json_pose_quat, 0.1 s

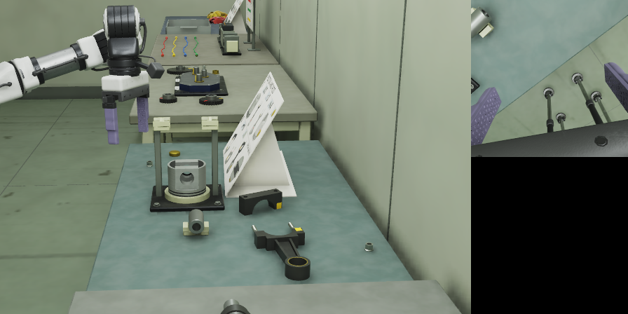R 640 -167 276, 3 -5 -100, -33 -94 4, 110. Base. Camera 912 -1490 641, -4 95 -30, 100 4 0
{"arm": {"position": [0.640, -0.167, 0.276], "rotation": [0.024, 0.985, -0.169, 0.017], "gripper": 0.110}, "base": [0.000, 0.000, 0.000]}

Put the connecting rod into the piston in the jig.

{"base": [0.012, -0.035, 0.036]}
